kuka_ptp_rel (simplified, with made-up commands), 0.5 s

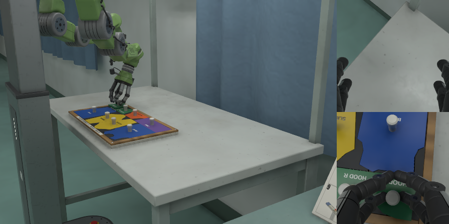R joints -48 22 28 34 67 -134 -1, 312 164 55, -46 -9 -89, -18 98 0, 0, tips 18 -5 146, 18 9 146, -18 15 147, -18 -16 146. L joints 34 -18 75 50 28 -99 126, 504 492 187, 32 26 -91, 63 -78 0, 126, tips 18 74 147, 18 -74 146, -18 -74 147, -18 75 146. Torso joints 799. Base. Camera -347 -1484 491, 48 83 -27, 86 -50 -2

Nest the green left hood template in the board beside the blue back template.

R: PTP_REL {A1 0.01, A2 0.89, A3 -2.09, A4 -0.06, A5 -1.53, A6 2.13, A7 -1.82}
L: PTP_REL {A1 -0.01, A2 -0.05, A3 0.03, A4 0.04, A5 0.00, A6 -0.02, A7 0.01}
